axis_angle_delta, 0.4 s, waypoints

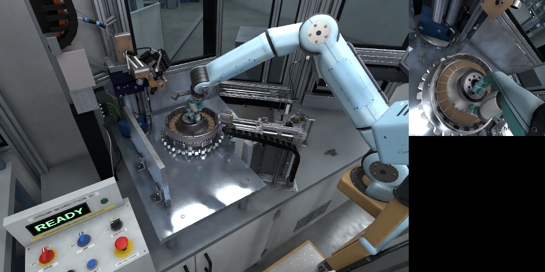R 819 270 128, -14 -9 -99, 99 -10 -13, 30, tips 15 24 124, 24 69 125, 7 69 125, -10 40 66, -21 39 59. Camera 64 657 727, 67 -38 -64, -50 -87 0

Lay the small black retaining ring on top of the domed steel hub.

position: -1.3 0.4 6.2; rotation: 0.04 -1.00 0.07 3.9; gripper: 6.2; thumb: 0.0 -1.7 0.0; index: 0.0 1.7 0.0; middle: 0.0 1.7 0.0; ring: 0.0 0.0 0.0; little: 0.1 0.0 0.0
